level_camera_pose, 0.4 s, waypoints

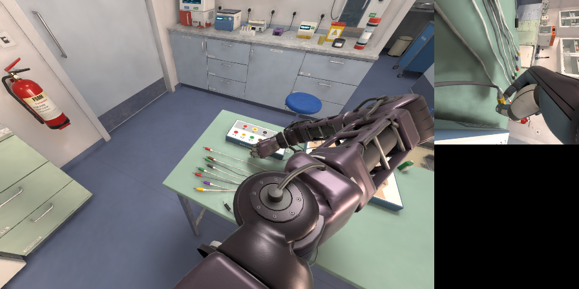R 152 523 430, -48 71 52, -74 0 -68, 2, tips 13 29 104, 13 49 106, 5 37 57, -8 33 51, -17 33 46. Base. Head -56 48. Camera 1412, 0 74 67, 100 0 0
R538631357452571552426500432002t500500500i500500500m500500500r500500500l500500500 B500500500 E500500

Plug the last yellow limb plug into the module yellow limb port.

R538629357452571552426499433000t501506499i501494499r500501499l500501499 B501500501
